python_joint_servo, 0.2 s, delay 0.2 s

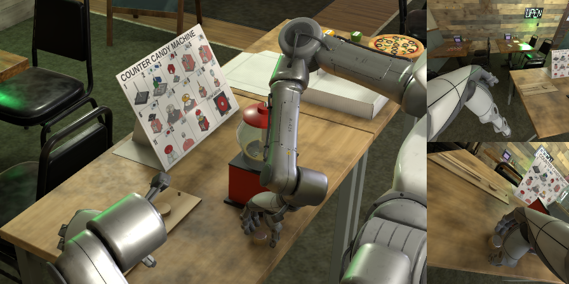R joints 94 31 -110 124 -134 84 -40, 461 -80 20, 3 -1 -100, 97 -26 3, 56, tips 13 15 134, 25 87 135, 7 87 135, -12 87 131. L joints -3 78 43 105 -78 85 -148, 443 449 392, 8 -54 -84, -99 -14 0, 104, tips 9 10 133, 25 -112 135, 6 -113 135, -11 -113 131. Torso joints 656. Base. Camera -109 1046 1092, 45 -71 -54, -85 -53 0
right.servo_j([1.639, 0.537, -1.921, 2.163, -2.344, 1.466, -0.706])
right.gripper.move(0.056)
right.move_thumb(0.013, 0.015, 0.134)
right.move_index(0.025, 0.087, 0.135)
right.move_middle(0.007, 0.087, 0.135)
right.move_ring(-0.012, 0.087, 0.131)
left.servo_j([-0.047, 1.364, 0.751, 1.825, -1.365, 1.492, -2.581])
left.gripper.move(0.104)
left.move_thumb(0.009, 0.010, 0.133)
left.move_index(0.025, -0.112, 0.135)
left.move_middle(0.006, -0.113, 0.135)
left.move_ring(-0.011, -0.113, 0.131)
torso.move(0.656)
base.move(0.000, 0.000, 0.000)

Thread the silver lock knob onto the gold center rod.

right.gripper.move(0.038)
right.move_thumb(0.015, 0.025, 0.135)
right.move_index(0.025, 0.076, 0.135)
right.move_middle(0.007, 0.077, 0.135)
right.move_ring(-0.012, 0.077, 0.131)
